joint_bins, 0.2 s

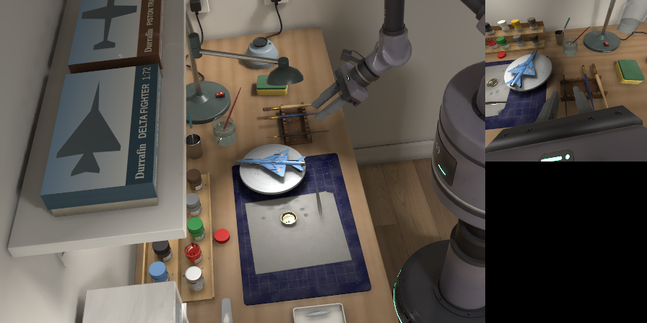R joints 54 60 123 114 57 -27, 417 -272 105, 73 -1 -68, 9 -99 11, 35. Torso joints 211. Camera 599 1005 1277, 3 -69 -72, -99 7 -10

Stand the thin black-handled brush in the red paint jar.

132 130 131 124 132 144 81 128
